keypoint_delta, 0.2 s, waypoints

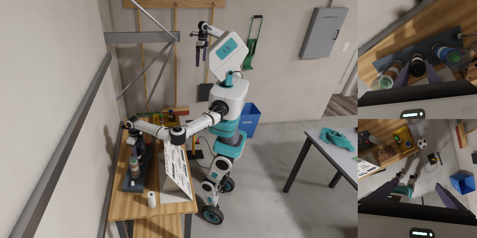R 173 564 1575, 0 100 0, 45 0 89, 128. L -266 982 1002, 1 100 0, 29 0 96, 46. Base. Camera 1105, 0 57 82, 100 -1 0

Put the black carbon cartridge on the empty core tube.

R500500500 L500500500503500512496500488 B500500500
